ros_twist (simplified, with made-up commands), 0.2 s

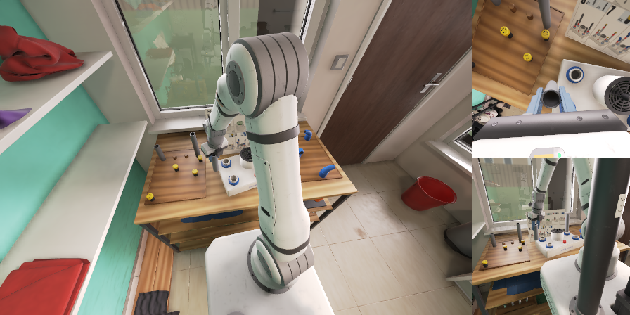R 523 139 208, 21 11 -97, 43 -90 -1, 31. Base. Head -12 49. Camera 0 134 790, 65 -13 -75, -20 -98 0

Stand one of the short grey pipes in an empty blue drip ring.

twist: {linear: {x: -0.141, y: -0.227, z: 0.034}, angular: {x: -0.01, y: -0.01, z: -0.07}}
gripper: {position: 0.019}
cmd_vel: {linear: {x: 0.000, y: 0.000}, angular: {z: 0.00}}
head: {pan: 0.00, tilt: 0.00}
